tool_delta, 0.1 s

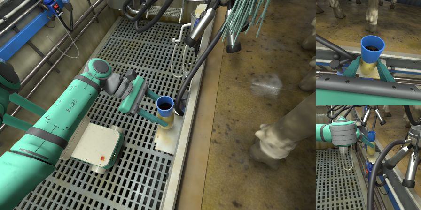R -2 492 219, 75 61 -26, -33 0 -94, 61. Camera 1571, -6 88 47, 100 7 0

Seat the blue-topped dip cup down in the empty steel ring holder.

R483467472502503498494
